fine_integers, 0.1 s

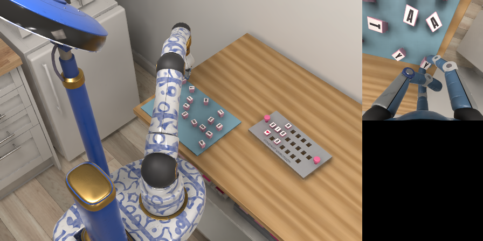R 522 419 40, 0 0 -100, 25 97 0, 29, tips 0 29 102, 17 9 150, -17 9 150. Base. Camera -415 -717 1513, 40 50 -76, 75 -66 -5
52194,41875,3997,-4008,-31158,68,2888,0,2872,10218,1707,897,15034,-1717,884,15036,0,0,0

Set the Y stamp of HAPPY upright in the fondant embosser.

52192,41877,3956,-4006,-31157,75,1391,0,2819,10155,963,848,14934,-877,911,14938,10,-3,0
